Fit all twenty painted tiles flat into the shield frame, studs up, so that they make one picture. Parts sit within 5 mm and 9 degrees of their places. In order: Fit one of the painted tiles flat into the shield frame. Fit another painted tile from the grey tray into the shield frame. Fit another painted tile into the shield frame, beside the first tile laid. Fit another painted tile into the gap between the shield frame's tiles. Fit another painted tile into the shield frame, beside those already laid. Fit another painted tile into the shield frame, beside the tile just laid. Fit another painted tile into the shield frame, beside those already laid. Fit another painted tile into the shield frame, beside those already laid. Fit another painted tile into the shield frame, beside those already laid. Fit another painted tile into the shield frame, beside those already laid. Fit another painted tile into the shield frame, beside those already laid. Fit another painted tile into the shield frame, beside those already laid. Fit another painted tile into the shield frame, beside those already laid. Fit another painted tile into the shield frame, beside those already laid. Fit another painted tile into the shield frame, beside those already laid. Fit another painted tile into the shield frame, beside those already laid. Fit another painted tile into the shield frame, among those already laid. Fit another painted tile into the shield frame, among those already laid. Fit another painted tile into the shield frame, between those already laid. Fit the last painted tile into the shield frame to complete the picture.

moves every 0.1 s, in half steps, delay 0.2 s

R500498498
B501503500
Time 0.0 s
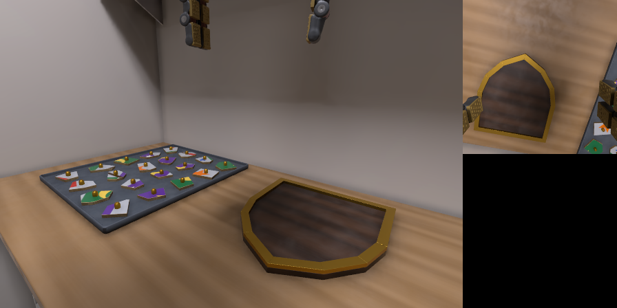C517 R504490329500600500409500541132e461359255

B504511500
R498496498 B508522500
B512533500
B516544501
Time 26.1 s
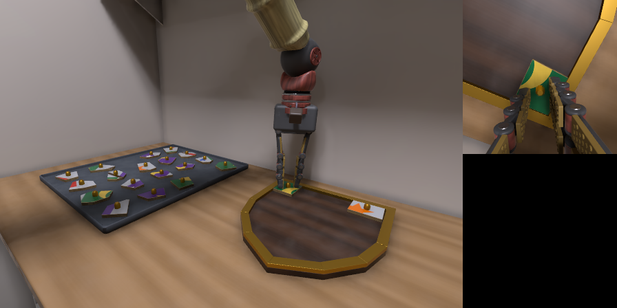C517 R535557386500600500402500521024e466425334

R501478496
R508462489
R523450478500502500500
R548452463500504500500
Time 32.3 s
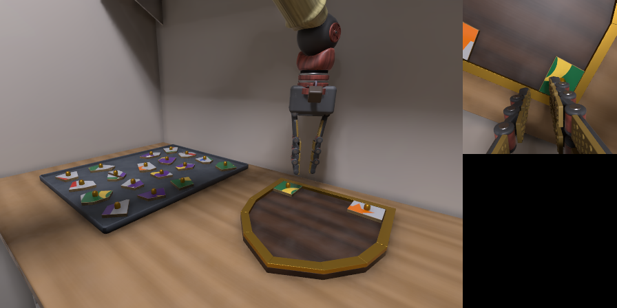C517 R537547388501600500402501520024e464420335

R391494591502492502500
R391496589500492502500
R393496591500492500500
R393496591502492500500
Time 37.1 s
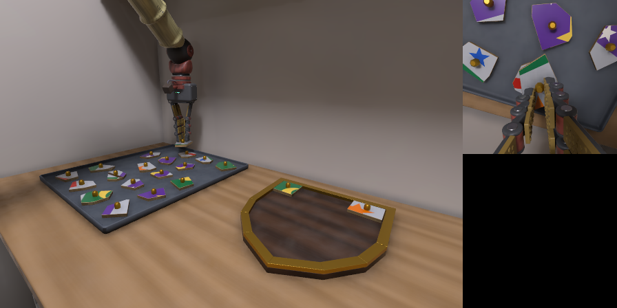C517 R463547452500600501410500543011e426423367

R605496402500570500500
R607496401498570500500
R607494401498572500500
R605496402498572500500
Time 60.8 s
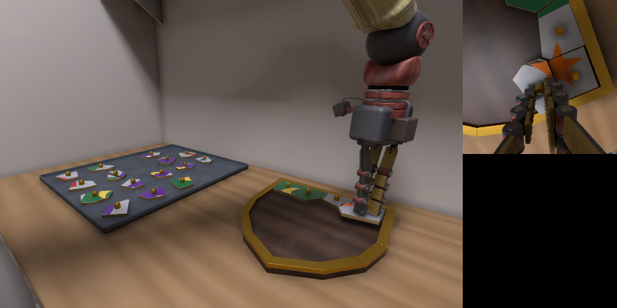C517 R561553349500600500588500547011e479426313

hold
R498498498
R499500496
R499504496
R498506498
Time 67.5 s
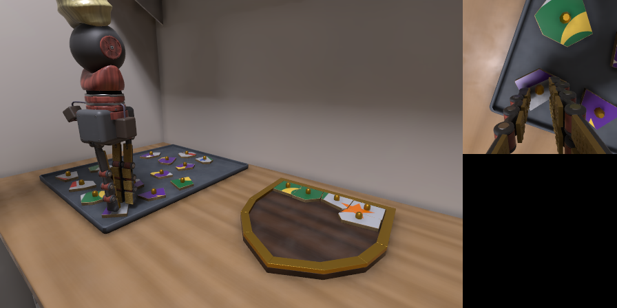C517 R443558360500600500526500597024e423389331

hold
hold
hold
hold
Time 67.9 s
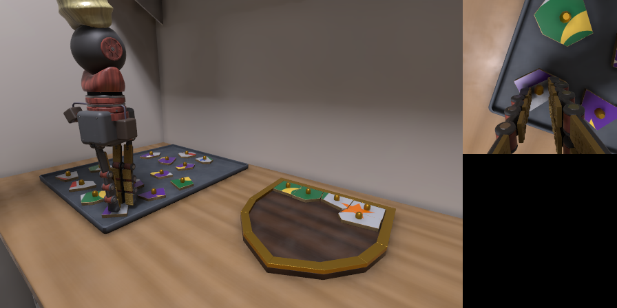C517 R443558360500600500526500597015e423389331

hold
hold
hold
hold
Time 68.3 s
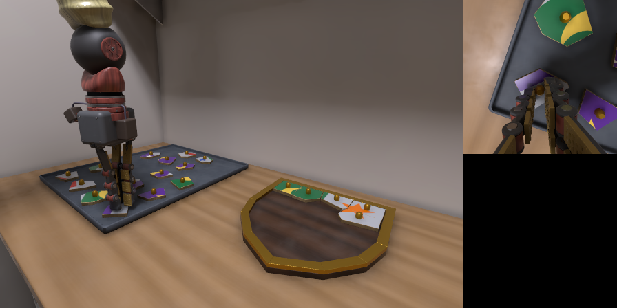C517 R443558360500600500526500597011e423389331

R500490498
R502482498500498500500
R515464495500496500500
R536450491500492500500
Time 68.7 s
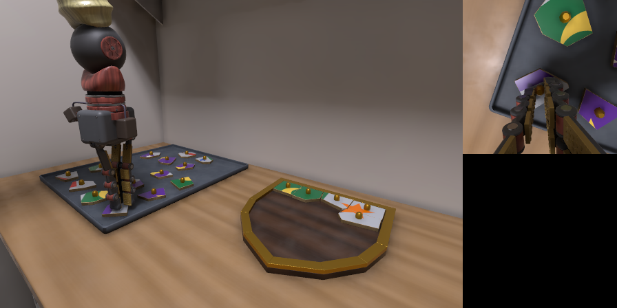C517 R443557360500600500526500597010e423389331

R570450487500488500500
R597464482500482500500
R620480481500478500500
R629492478498476500500
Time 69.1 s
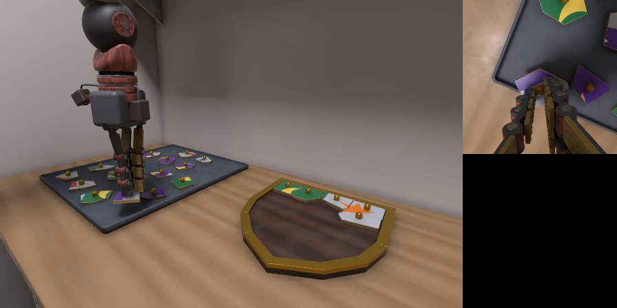C517 R455548358500600500517500599011e427383323

R629498478498476498500
R627498476498476498500
R627496476501476496500
R627496478500474498500
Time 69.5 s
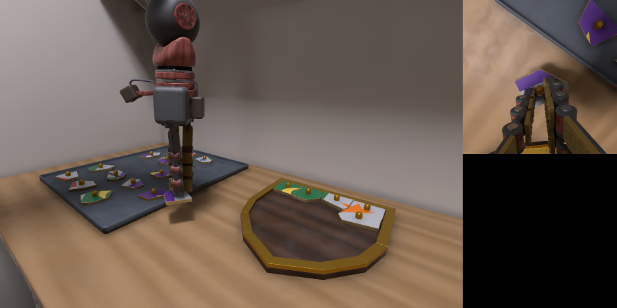C517 R481547354499600500500500600011e440387319

R627496478498474498500
R629498478498476498500
R629498478499476496500
R626498480501476496500
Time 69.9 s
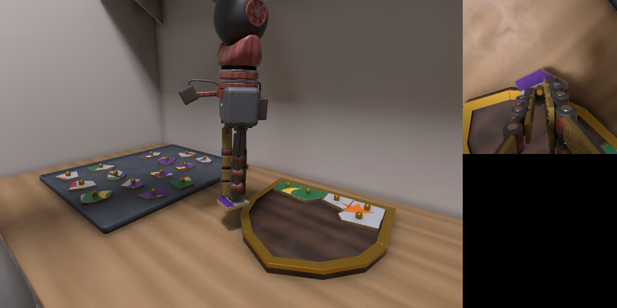C517 R508547349499600500483500599011e453394315

R624496479500476498500
R624498479500476498500
R622502479500476498500
R616508480501478496500
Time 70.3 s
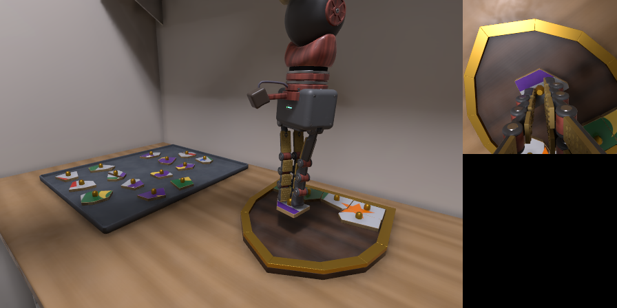C517 R534547345499600500466500594010e466405312

R595516484501482496500
R569524489500486498500
R538522493498492498500
R517514497
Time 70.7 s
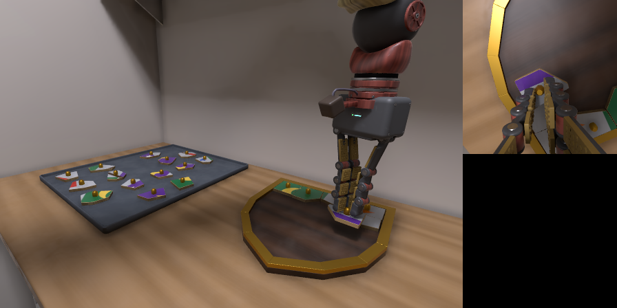C517 R553550342499600500455499589010e474415310

R504502499501498496500
hold
hold
hold
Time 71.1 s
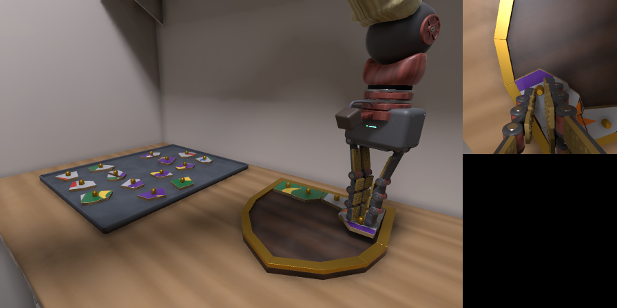C517 R557553341500600500452500588010e477421309

R498498500
hold
hold
R494494501
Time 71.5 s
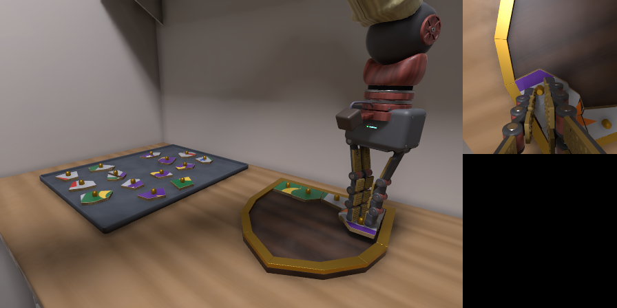C517 R557554341500600500452500588010e477421309

hold
hold
hold
R498498498
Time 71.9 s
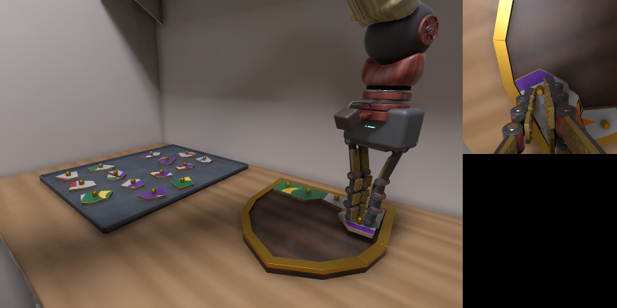C517 R557553341500600500452500588010e477421310

R500500498
R500504498500498500500
R498508498
R496510497
R498508500
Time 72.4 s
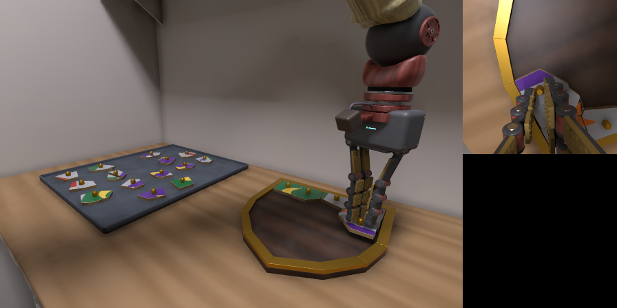C517 R557555341500600500452500588010e478422310

R500502500
R500500500
R502498500
R500498500
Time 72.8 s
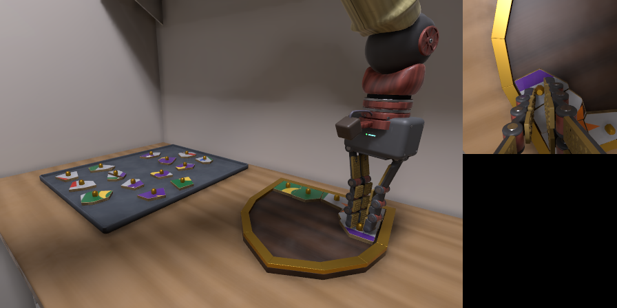C517 R557557341500600500452500587010e478424310

hold
R496498497
hold
hold
R496498497500500500513
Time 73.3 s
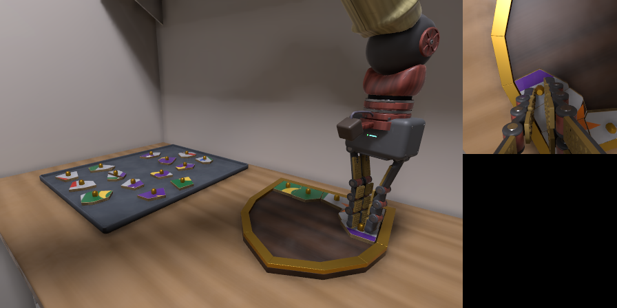C517 R558557341500600500452500587010e478424310

hold
hold
hold
R498496500
hold
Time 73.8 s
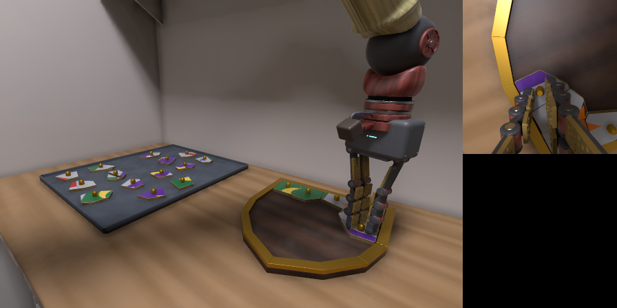C517 R558557341500600500452500587021e478424310

R498492500
R498486500
R489470504
R476452510500498500500
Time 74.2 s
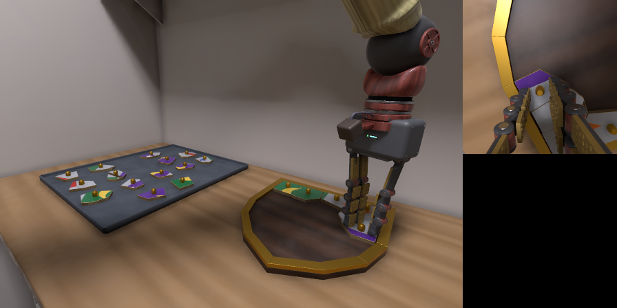C517 R558557341500600500452500587024e478424310

R449444523500492500500
R417454539500488500500
R392472552500484500500
R380488560500484500500
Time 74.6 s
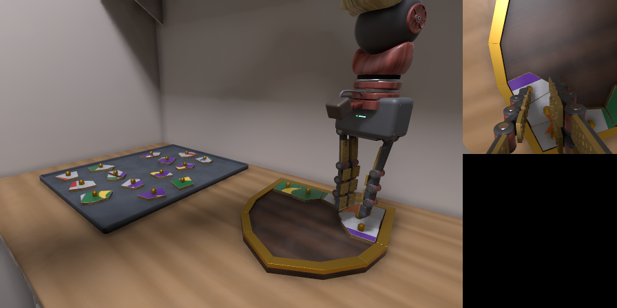C517 R549548346500600500448500585024e472413312

R378494560500482502500
R378498560500482502500
R378496560500482502500
R376496559500482502500
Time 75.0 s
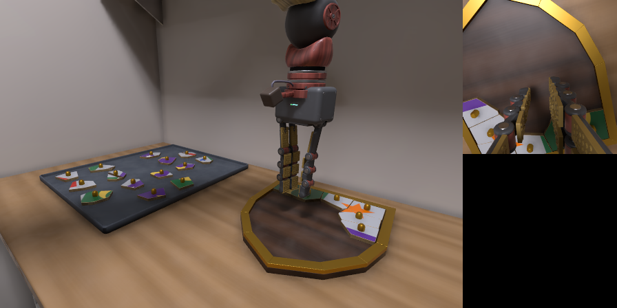C517 R525547358501600500438501578024e460403319

R376496559500482502500
R378496560502482502500
R378498560502482502500
R378496560502482502500
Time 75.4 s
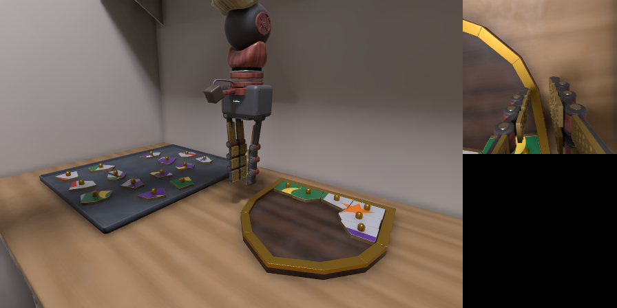C517 R500547371501600500428501570024e447397327

R378496560500482502500
R376496559500484502500
R378496562502484500500
R378498560502482502500
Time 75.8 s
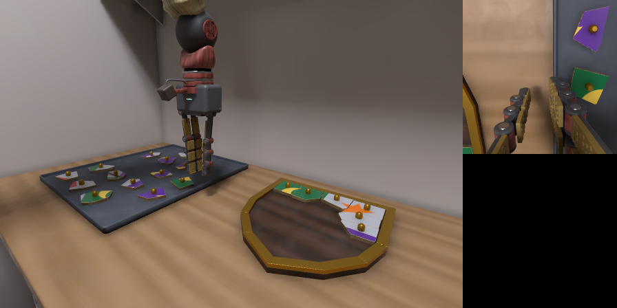C517 R476547383501600499420501560024e434393334

R378496560502482502500
R378496560502482502500
R380496562502482502500
R380496562500482502500
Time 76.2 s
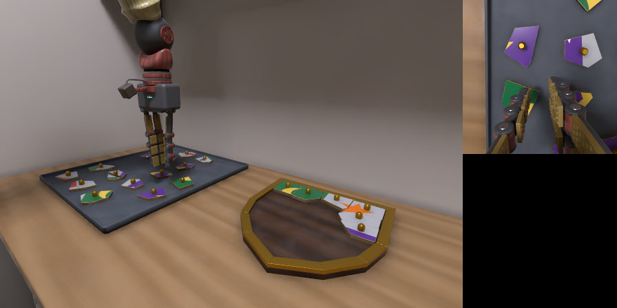C517 R451547395501600500413501550024e421391341

R380496562500482502500
R382496563502482502500
R385500559502482502500
R387506557502484502500
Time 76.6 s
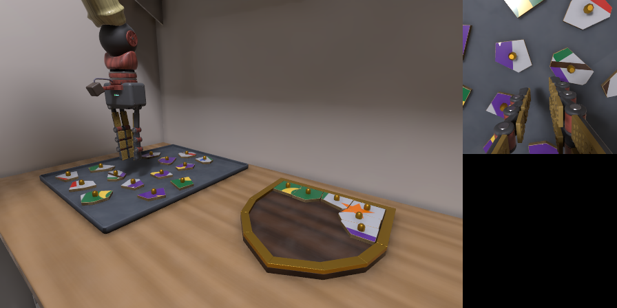C517 R426547408501600499408501539024e407392348

R399514550502486502500
R421524542502488502500
R448526525502492502500
R473520513502496502500
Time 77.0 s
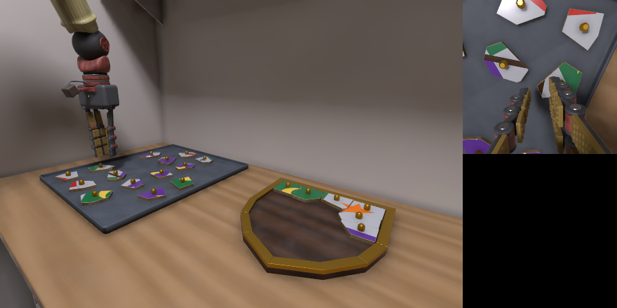C517 R405550419501600499404501529024e396396355

R491508506
hold
R500498498
hold
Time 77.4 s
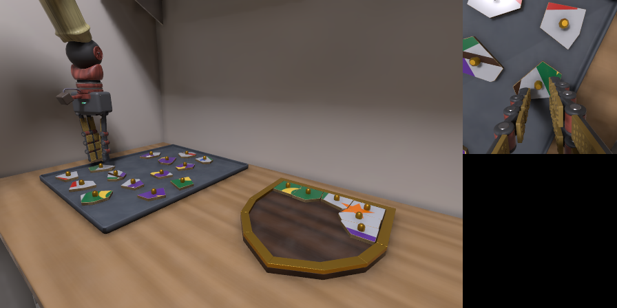C517 R402553421500600499404500527024e394399357

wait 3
R503496496
R505496495
hold
R503496496
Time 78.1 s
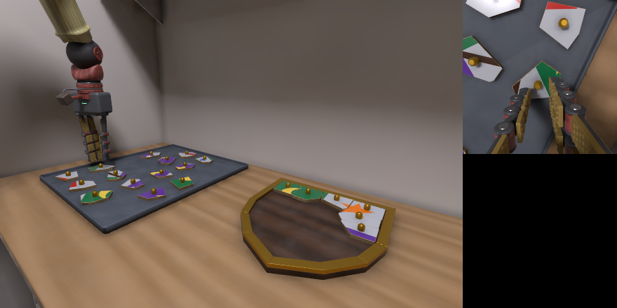C517 R402553421500600500404500527024e394399357

hold
hold
R500502498
R502508498
R503516496
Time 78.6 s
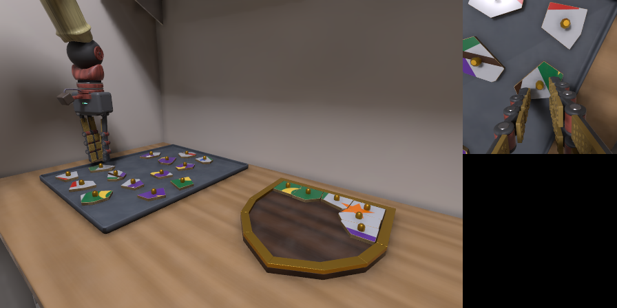C517 R402553421500600500404500527024e394399357

R501516496
R501514496
R500508498502500500476
hold
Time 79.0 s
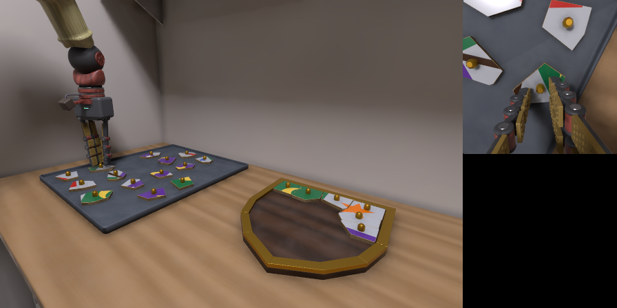C517 R402557420500600500404500527024e395402359

hold
hold
hold
hold
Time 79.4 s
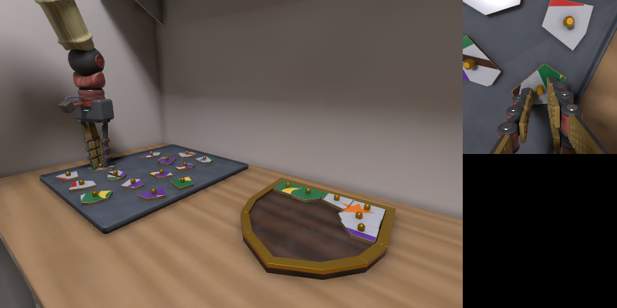C517 R402558420500600500404500527012e395402359

hold
hold
hold
R500490498
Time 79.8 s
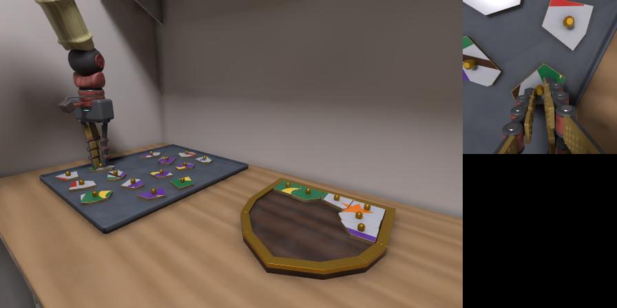C517 R402558420500600500404500527010e395402359

R503480496
R516462491500502500500
R536448483500504500500
R569448473500510500500
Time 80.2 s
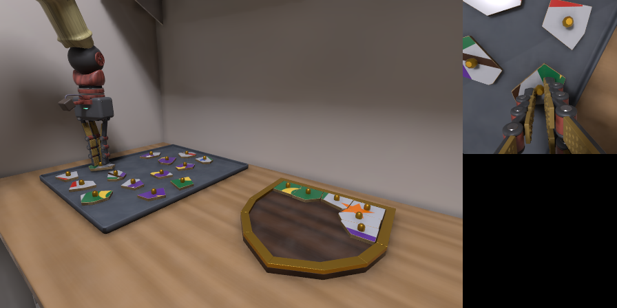C517 R403555420500600500404500527010e395400357

R596462460500516500500
R614480451498518500500
R622490450498518500500
R622496450498520498500
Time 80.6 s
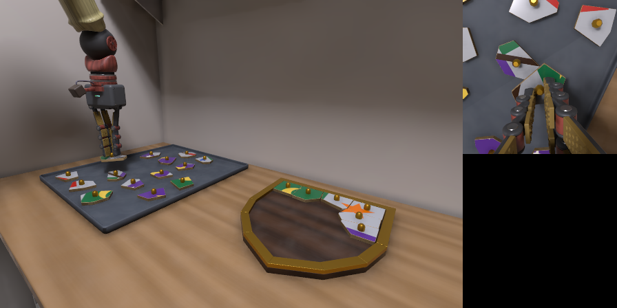C517 R420547413499600501407499536010e404394351

R622498450500520498500
R620498448500520498500
R622496448498520498500
R624496449498520498500
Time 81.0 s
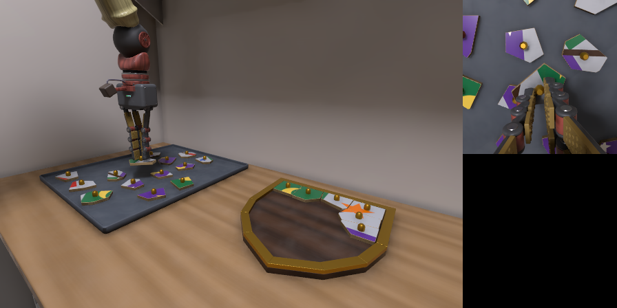C517 R445547404499600501413499549010e418393345

R624498451498518498500
R622498448500518498500
R622496450500520498500
R622496450500520498500
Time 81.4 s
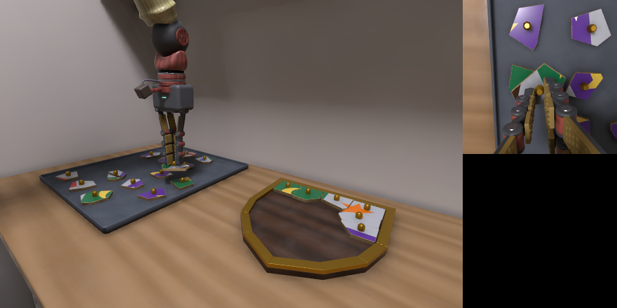C517 R470547394499600500420499560010e432395339

R622498450498520498500
R622498450498520498500
R621496452498520498500
R621496452500518498500
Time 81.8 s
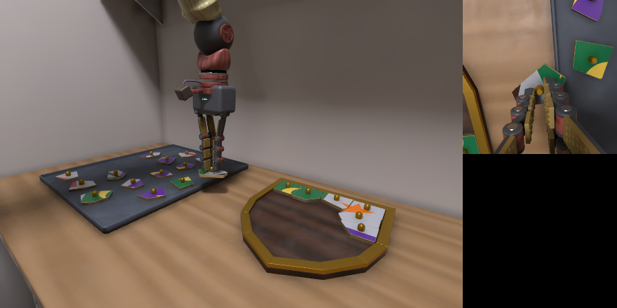C517 R495547384499600500429499571010e445399333

R620496450500518498500
R620496450500520498500
R619498452498520498500
R615502453498518498500
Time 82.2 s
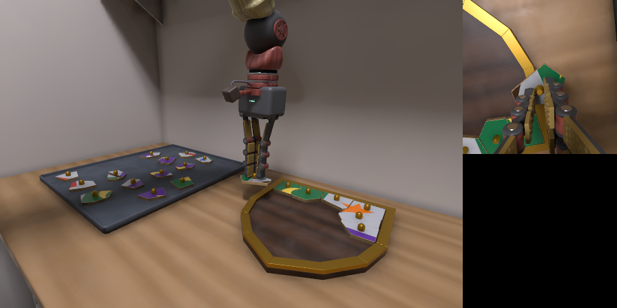C517 R520547374499600500439499580010e458406327

R608508456499518496500
R589516462501514496500
R567524472500512498500
R538522483
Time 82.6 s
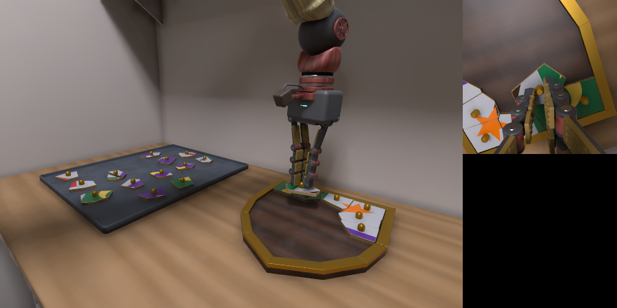C517 R543549365499600500450500586010e469417322

R518514493
R504502499
hold
R496496499
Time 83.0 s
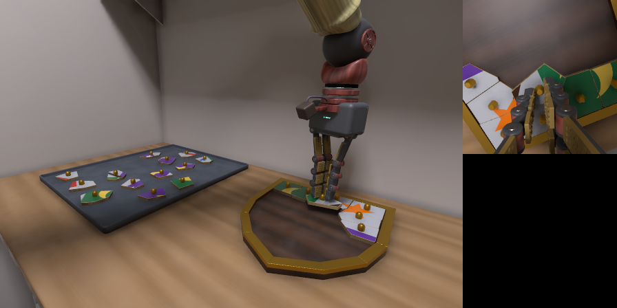C517 R548553363499600500452500588010e473422321

hold
hold
hold
hold
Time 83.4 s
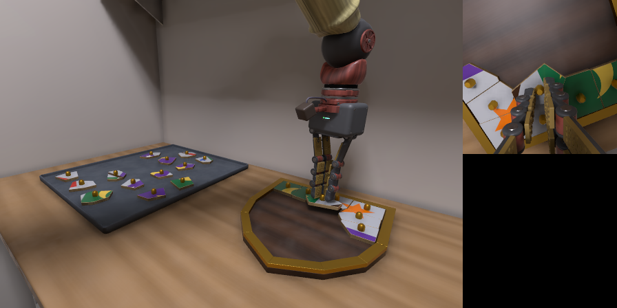C517 R548554363500600500452500588010e473422321

R494494501
R492494500
hold
hold
hold
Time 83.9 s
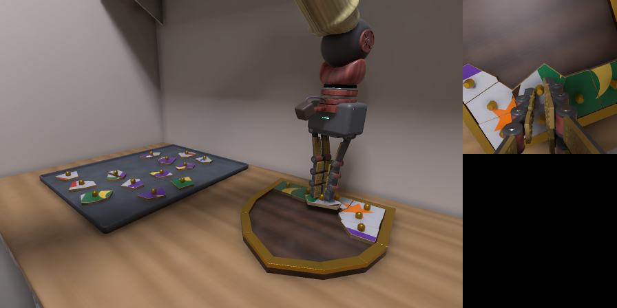C517 R548553363500600500452500588010e472422321

R498498500
R500500500500502498500
R498506500
R498508500
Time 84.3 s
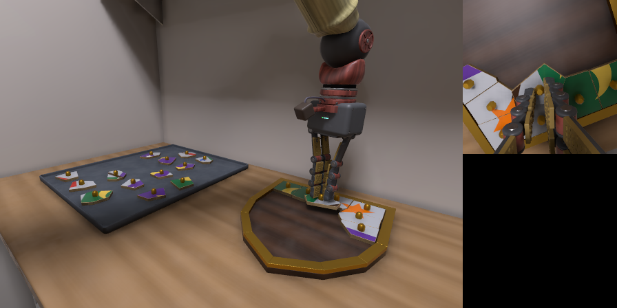C517 R548554363500600500452500588010e472422321

R496508499
R498506500
R500504500
R502502500
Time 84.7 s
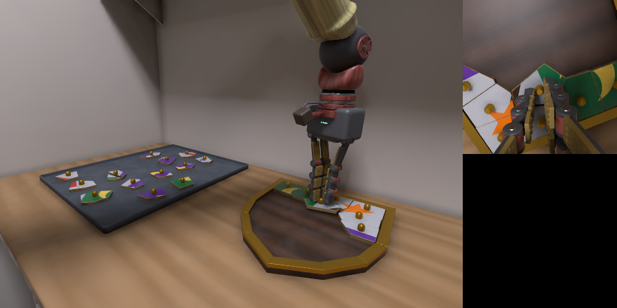C517 R548556363500600500453500588010e473424322

R502498500
R500500500
hold
hold
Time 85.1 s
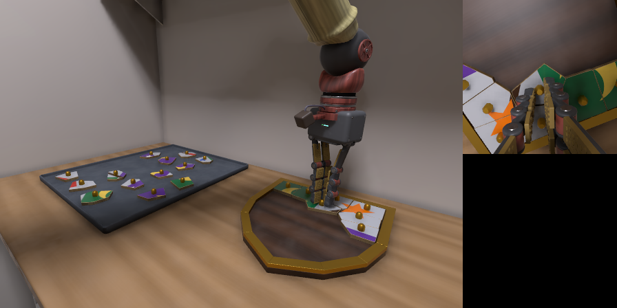C517 R549557364500600500453500588010e473425322

R498498500500500500513
hold
hold
hold
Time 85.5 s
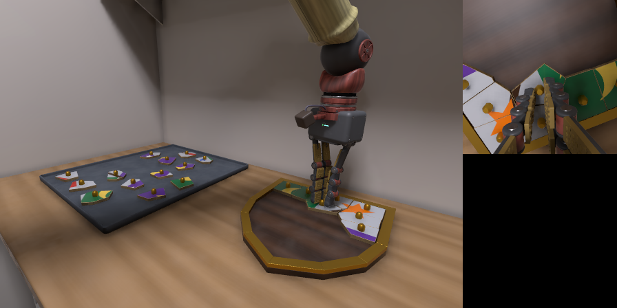C517 R549557364500600500453500588010e473426322

hold
hold
hold
hold
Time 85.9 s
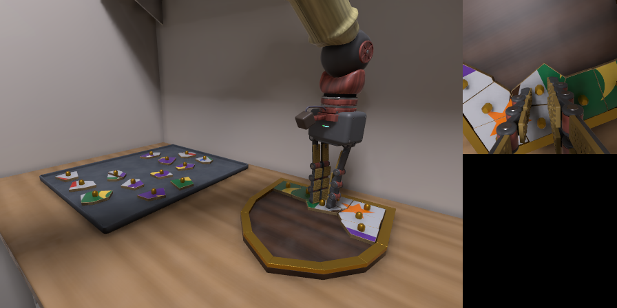C517 R549557364500600500453500588024e473426322

hold
R498490500
R496480499
R485460503500498500500
R466448510500494500500
